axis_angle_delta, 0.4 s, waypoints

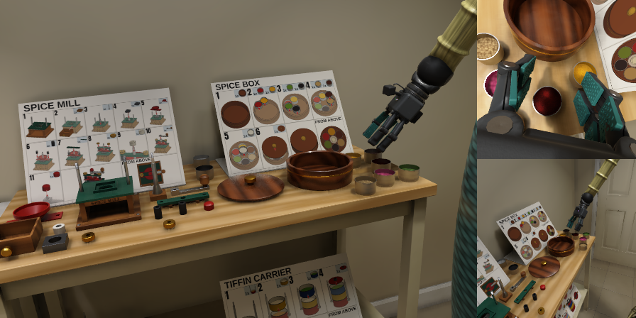R 623 -399 100, 43 45 -78, 72 -70 -1, 66. Camera -13 548 426, 77 -56 -31, -61 -79 -7

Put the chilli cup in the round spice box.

position: -0.6 -0.7 -4.4; rotation: 0.75 0.61 -0.25 0.1
